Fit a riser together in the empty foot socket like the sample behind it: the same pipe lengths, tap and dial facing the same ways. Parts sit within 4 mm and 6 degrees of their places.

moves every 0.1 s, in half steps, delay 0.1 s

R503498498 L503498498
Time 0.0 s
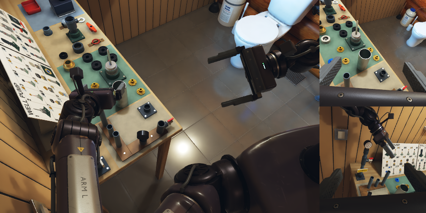C559 R541615339406530484474468591110e658641372 L464646357510557582599486498110e486582232

R503494498 L503494498
R503482498e500484500 L503480498e497484502
R503466498e502468499 L503464498e495466503
R503454498e500456500 L503452498e498456504
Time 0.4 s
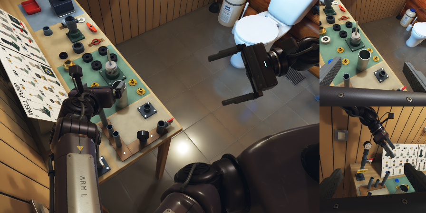C559 R541610339406530484474468591110e658637372 L464642357510557582599486498110e486578232

R505450497e497454502 L503450498e499458503
R503452498e497456502 L503452498e498460501
R502456499e500460500 L503456498e497460502
R502458499e500462500 L502456499e497460502
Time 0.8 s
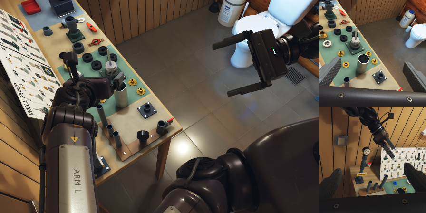C559 R541600339406530484474468591110e658627372 L464632357510557582599486498110e487569231

R503460498e500464500 L502460499e495460503
R503464498e502466499 L503464498e495460503
R503472498e507472495 L503472498e492462506
L503486498
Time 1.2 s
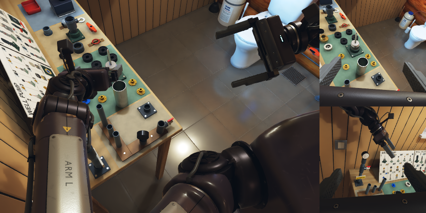C559 R541592339406530484474468591110e658619372 L464624357510557582599486498110e486560232

hold
hold
hold
hold
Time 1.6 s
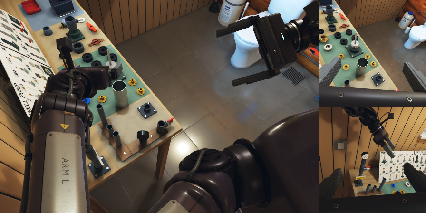C559 R541592339406530484474468591110e658619372 L464624357510557582599485498110e486560232

R505498497
B501498503
B502494508
B503490514
B505486520
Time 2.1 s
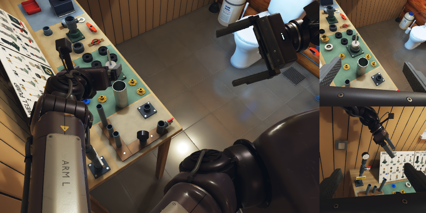C559 R541592339406531482472468591110e658619375 L464624356509557582599485500110e489560231

B507483525
B508479530
B509475536
B511472541
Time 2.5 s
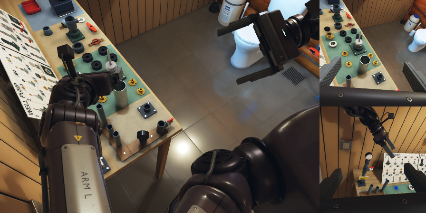C559 R543592340408530475465468588110e656619387 L465624350502557582599486508110e501560228

B512469546
B513466551
L504498499 B515462555
B517460559
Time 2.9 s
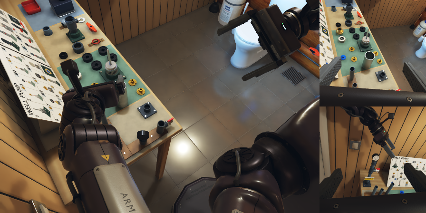C559 R546592342413531461452468582110e650619406 L466624340489557582596485523110e522560225

B518457563
B519455567
B520452570
B520451573
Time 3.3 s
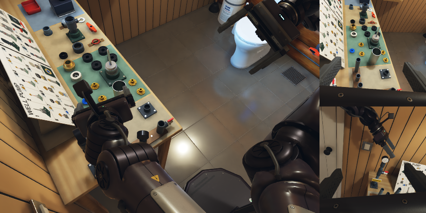C559 R549592346422530445437468571110e638619429 L471624328473557578590486541110e549560226

B521449576
B522448578
B523446580
B524445581
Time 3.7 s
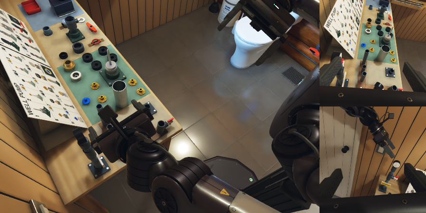C559 R552592350438530428422468554110e618619453 L481624315456557569578486561110e581560234

B524444582
B524444583
B524444584
B525444584
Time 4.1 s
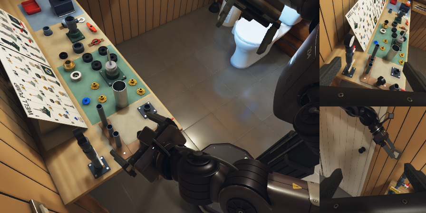C559 R553592356458530414411468532110e591619472 L493624304439557556559486579110e611560251

B524444583
B524445582
B523446581
B523447579
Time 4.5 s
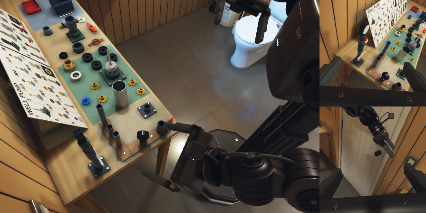C559 R553592362482530407406468508110e560619483 L508624296427557538537486592110e636560275

B522447578
B521449576
B521451573
B520453569
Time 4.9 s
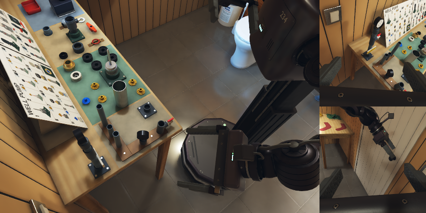C559 R551592367504530405406468485110e529619487 L524624293420557520514486598110e652560302

B518455566
B517458563
B516461559
B515463554
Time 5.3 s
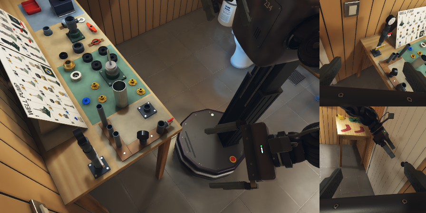C559 R549592371524530408411468467110e504619484 L537624293418557503494486599110e661560327

B513466549
B512469545
B511472540
B509476535
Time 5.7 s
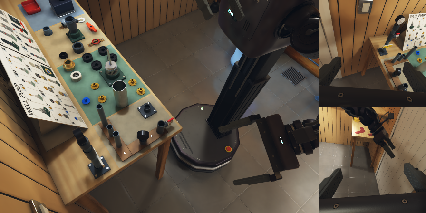C559 R547592374537530412417468454110e487619479 L547624294418557491479486597110e664560346

B507480530
B506484524
B505487519
B503491513
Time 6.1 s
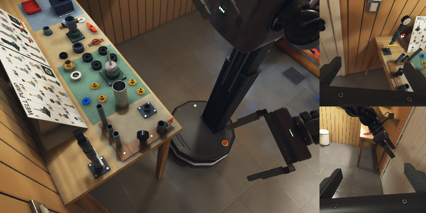C559 R546592375544530416422468447110e477619475 L552624296419557484471486595110e665560357

B502495507
hold
hold
hold
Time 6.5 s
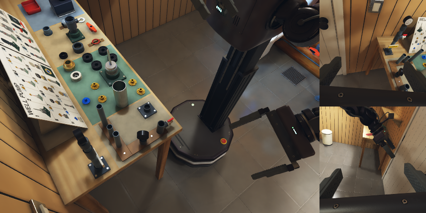C559 R545592375546530417423468446110e476619475 L554624296420557482469486594110e665560358

hold
hold
hold
R478520503503506498460
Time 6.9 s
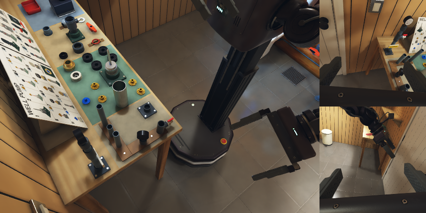C559 R546592375546530417423468446110e476619475 L554624296419557482469486594110e665560358

R456544499508512497460
R440562497509516496460
R429572495511520495460
R425576496514522495460
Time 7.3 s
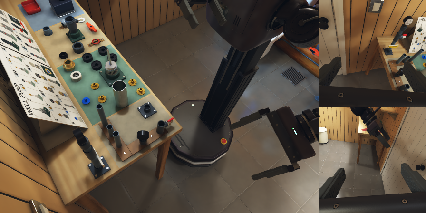C559 R535603374539534414417473452085e478626484 L554624296419557483469486594110e665560358

R423574497514522495469
R423574497514522495500
R426576498514522495500
R426576498513522494500
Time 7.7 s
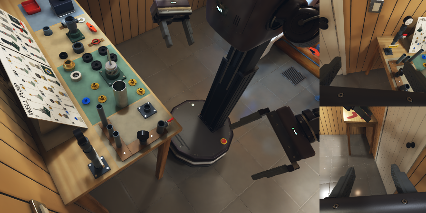C559 R518620372526542413409481464049e480631493 L554624296420557482469486594110e665560358

R426576498513522494500
R423576497514522495500
R423576497514522495500
R424574499514522495500
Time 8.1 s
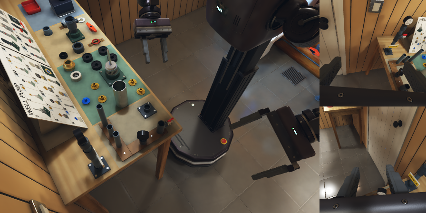C559 R500638371513551415403489478046e483634497 L554624296419557482469486594110e665560358

R427576499514520495500
R426574498512520497500
R426574498511522495500
R425576500513522494500
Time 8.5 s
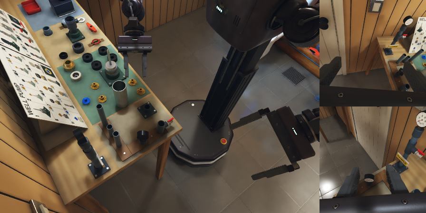C559 R483655370502559419400494493046e484637497 L554624296420557482469486594110e665560358

R424574499514522495500
R426574498514522495500
R427574499512522497500
R427574499512522497500
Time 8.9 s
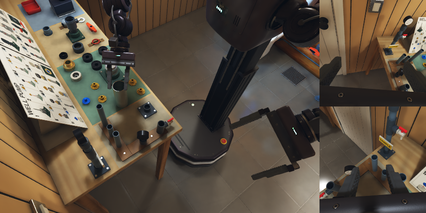C559 R466672369492567426400498509046e484640492 L554624296420557482469486594110e665560358

R428572501514520495500
R441558502509518496500
R457542501506514498500
R478524503504508499500
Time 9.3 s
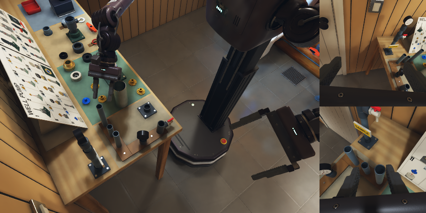C559 R452687368485573434403500523046e484641486 L554624296420557482469486594110e665560358

hold
hold
hold
hold
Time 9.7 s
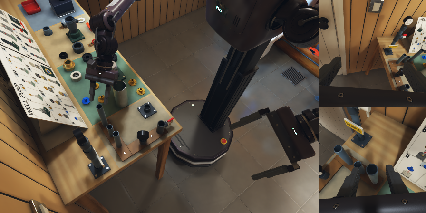C559 R450689368483574435403500525046e484641486 L554624296419557482469486594110e665560358

hold
hold
R501496504
hold
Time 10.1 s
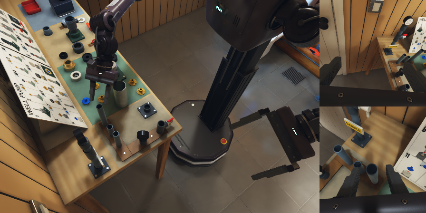C559 R450689369483574435403500525046e484641486 L554624296420557482469486594110e665560358

hold
hold
R501518494
R500536486
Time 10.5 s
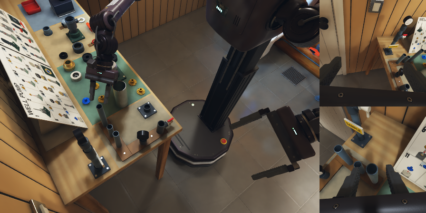C559 R450690368483574435403500525046e484642485 L554624296419557482469486594110e665560358

R499548481
R498550480500498500500
R499542484
R499526491
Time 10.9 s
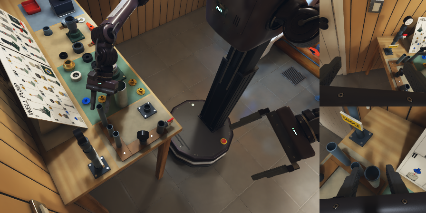C559 R449701363484575435403500524046e486645480 L554624296420557482469485594110e665560358

R499512498
hold
hold
hold
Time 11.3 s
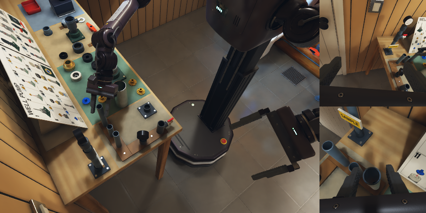C559 R449703363484574435403500524046e486645479 L554624296419557482469486594110e665560358

R501498502500502500460
R501498502500502500460
R502498503500500500460
hold
R499498503500500500469
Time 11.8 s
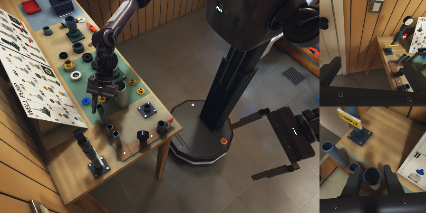C559 R449703363483575436403500525025e486645479 L554624296419557483469485594110e665560358

hold
hold
R502490503
R502480503
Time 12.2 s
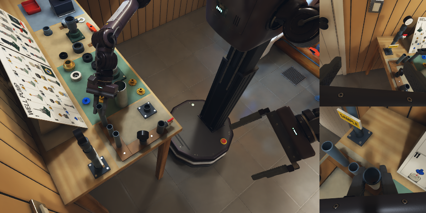C559 R449702363484575436403500525024e486645479 L554624296419557482469486594110e665560358

R502468503500498500500
R503460505
R517450510500498500500
R537448518500496500500
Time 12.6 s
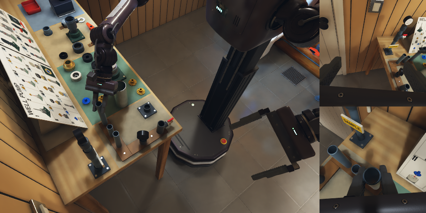C559 R450695363484575436403500524024e484642481 L554624296420557482469485594110e665560358

R562462530500494500500e506506537
R583484540499492498500
R591494544499490498500
R590494543500490500500
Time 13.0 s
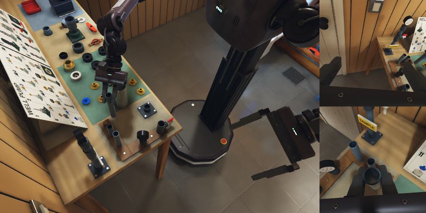C559 R465689370487575435402500519024e486644491 L554624296419557483469485594110e665560358

R592496541500490500500
R592496541500490500500
R589498541500490500500
R583502540499492498500
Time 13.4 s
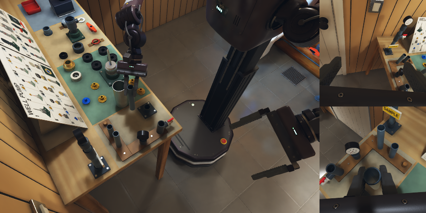C559 R485688379492575434401500512024e489644501 L554624296419557483469486594110e665560358

R559516530499494498500
R533528516500496500500
R515522507
hold
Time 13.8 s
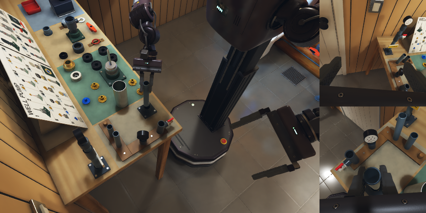C559 R496692384495574433400500508024e492645505 L554624296419557482469486594110e665560358

hold
hold
hold
R499502503
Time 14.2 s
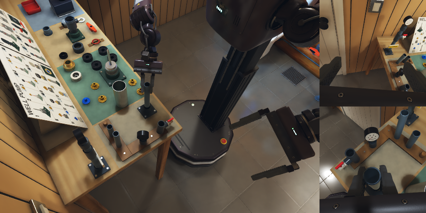C559 R496692384495574433400500508024e492645506 L554624296420557482469486594110e665560358

R499508503
R501512502
R502512503
R502510503
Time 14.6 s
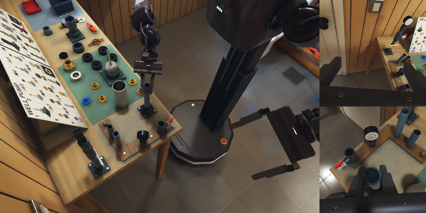C559 R496694384495574433400500508024e493646506 L554624296420557482469486594110e665560358

R499508503
R499508503
R502510503
R499512503
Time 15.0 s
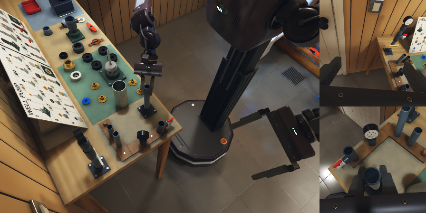C559 R496697384495574433400500508024e493647506 L554624296419557482469486594110e665560358

R499510503
R501510502
R501510502
R501510502
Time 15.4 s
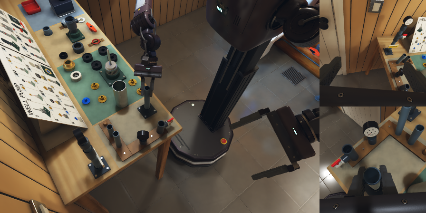C559 R496699384495575434400500508024e494647506 L554624296419557482469486594110e665560358

R501508504
R501508504
R501510502
R501510502
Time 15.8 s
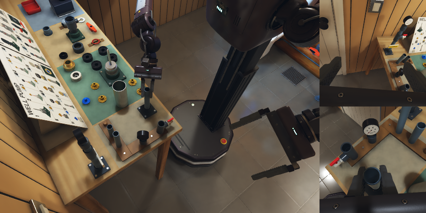C559 R496702384495574433400500508024e494648506 L554624296420557482469486594110e665560358

R501498502
hold
hold
hold
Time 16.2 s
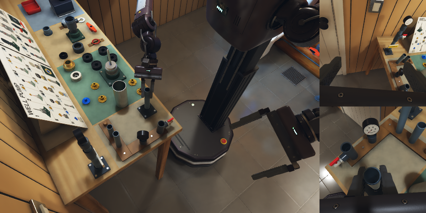C559 R496702384495575433400500508024e494648506 L554624296420557483469486594110e665560358

hold
hold
R501498504500500500522
hold
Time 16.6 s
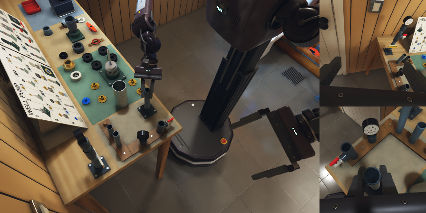C559 R496701384495575433400500508024e494648506 L554624296419557482469486594110e665560358

hold
hold
hold
R501500502
hold
